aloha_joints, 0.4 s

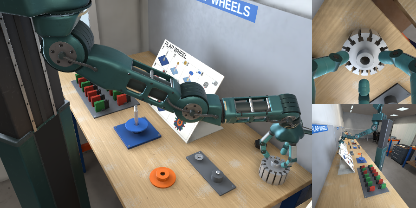R joints -24 55 38 28 -64 133, 625 294 84, 0 0 -100, -41 -91 0, 52, tips 0 -35 153, 30 17 152, -30 17 152. Torso joints 691. Base. Camera 529 -500 765, -33 76 -56, 91 41 0
[-0.419, 0.967, 0.664, 0.493, -1.121, 2.316, 0.35, 0.000, -0.035, 0.153, 0.030, 0.017, 0.152, -0.030, 0.017, 0.152, 0.691, 0.000, 0.000, 0.000]

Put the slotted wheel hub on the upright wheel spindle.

[-0.419, 0.969, 0.676, 0.490, -1.133, 2.323, 0.35, 0.000, -0.034, 0.153, 0.030, 0.017, 0.152, -0.030, 0.017, 0.152, 0.683, 0.000, 0.000, 0.000]
